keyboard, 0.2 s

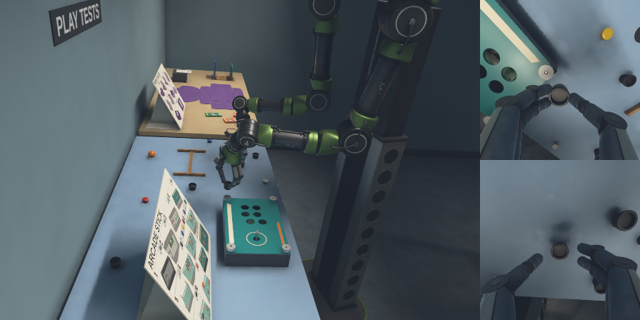R 69 766 1516, 0 100 0, -24 0 97, 52, tips 0 -35 145, 12 34 147, -12 34 147. L 15 707 1182, -1 100 0, -75 -1 66, 24, tips 0 21 145, 12 -20 146, -12 -20 146. Base. Camera 820, 4 46 89, 100 -8 0

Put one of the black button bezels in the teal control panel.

R> x1 L> d22 r9 s41 x15
